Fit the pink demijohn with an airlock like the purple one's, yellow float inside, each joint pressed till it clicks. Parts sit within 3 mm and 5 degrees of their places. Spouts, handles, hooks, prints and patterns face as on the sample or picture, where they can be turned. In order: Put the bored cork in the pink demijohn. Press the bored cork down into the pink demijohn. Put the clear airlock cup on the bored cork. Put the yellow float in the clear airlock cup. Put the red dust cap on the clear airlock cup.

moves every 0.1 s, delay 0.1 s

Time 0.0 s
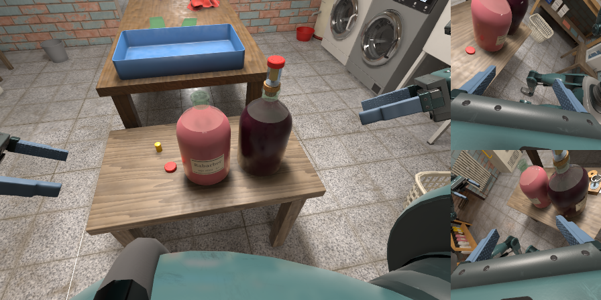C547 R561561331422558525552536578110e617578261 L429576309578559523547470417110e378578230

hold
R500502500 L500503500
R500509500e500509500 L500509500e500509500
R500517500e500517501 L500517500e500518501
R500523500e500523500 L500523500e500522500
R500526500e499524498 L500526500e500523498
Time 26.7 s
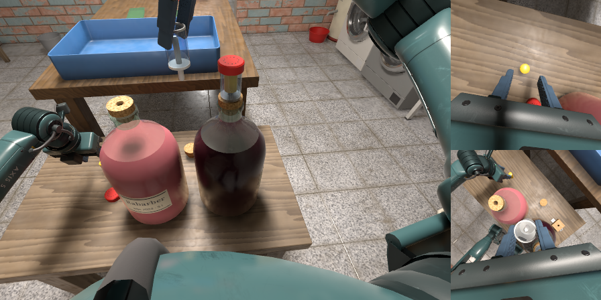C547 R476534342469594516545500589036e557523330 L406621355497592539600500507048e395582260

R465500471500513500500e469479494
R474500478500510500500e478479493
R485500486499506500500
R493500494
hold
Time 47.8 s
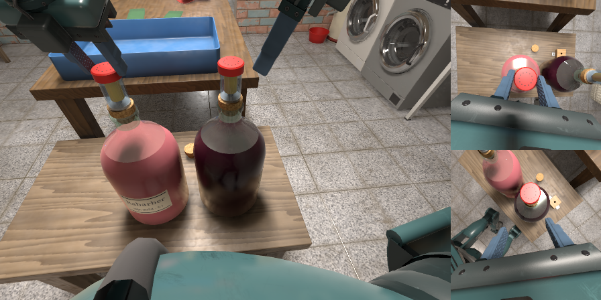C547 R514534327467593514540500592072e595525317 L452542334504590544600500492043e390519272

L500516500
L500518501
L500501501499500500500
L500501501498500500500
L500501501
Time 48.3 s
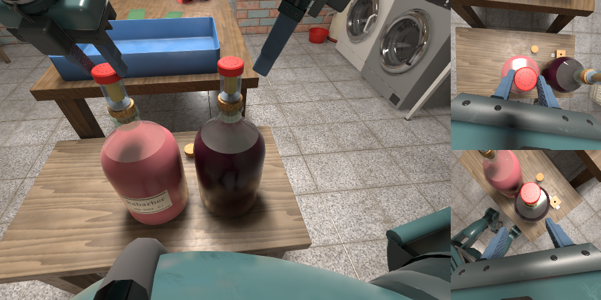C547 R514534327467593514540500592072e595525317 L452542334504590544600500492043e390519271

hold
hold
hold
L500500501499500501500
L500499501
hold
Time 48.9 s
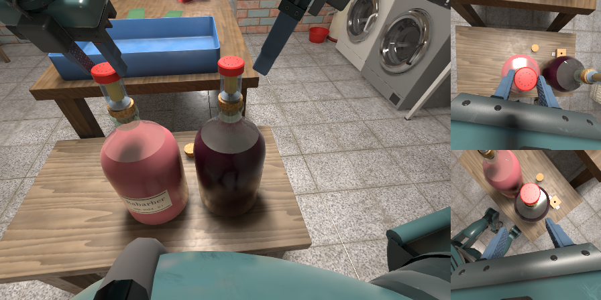C547 R514534327467593514540500592072e595525317 L452542334503590543600500492043e390519272

hold
L500499501500500500515
hold
L500499500
hold
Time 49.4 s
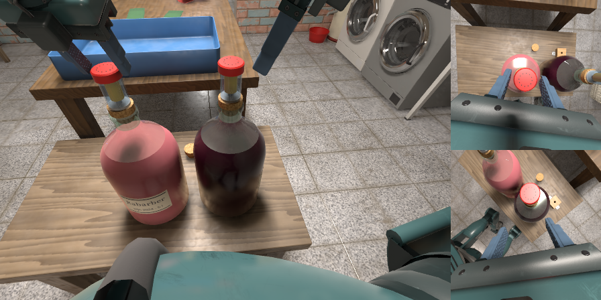C547 R514534327467593514540500592072e595525317 L452542334503591542600500492058e391519272

L499496499
L499491499
L497484495
L493480490500501500500
L484482481500502500500
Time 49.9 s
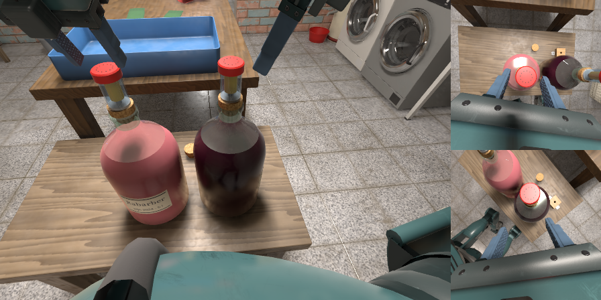C547 R514534327467593514540500592072e595525317 L451537332503591542600500492058e391517271

L476491471500504500500
L470498465500505500514
L467501463500506500500
L467501464500506500500
L470500466499505500500
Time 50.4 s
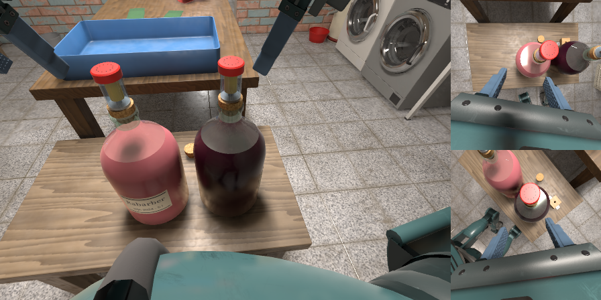C547 R514534327467593514540500592072e595525317 L437533315507590542599500483072e379519257

L476500472499504501500
L484501481
L491501490500501500500
hold
hold
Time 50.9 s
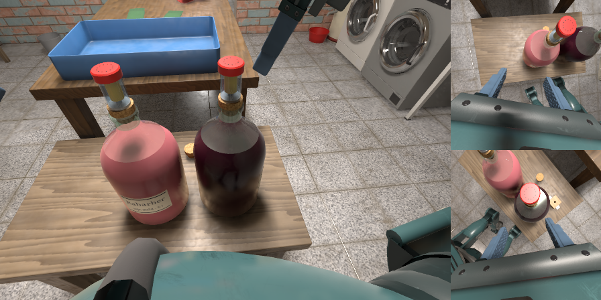C547 R514534327467593514540500592072e595525317 L427534305509590542598500478072e371523242

L500500500
hold
hold
hold
hold
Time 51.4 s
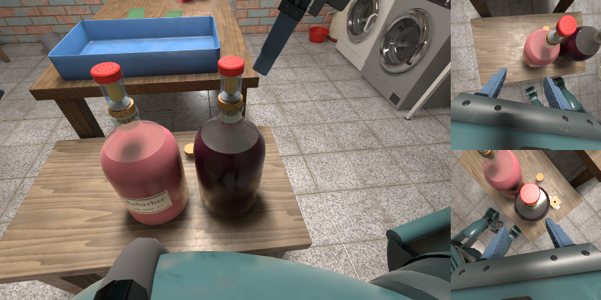C547 R514534327467593514540500592072e595525317 L427534304509590542598500478072e371523242

hold
hold
hold
hold
hold
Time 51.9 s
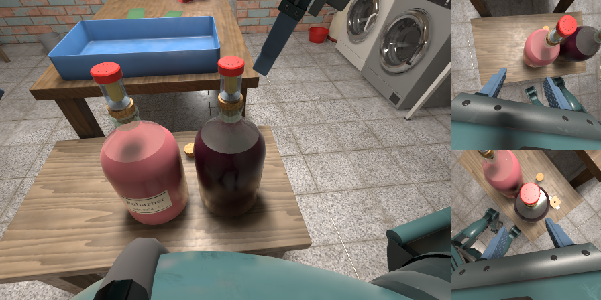C547 R514534327467593514540500592072e595525317 L427534304509590542598500478072e371523242

done
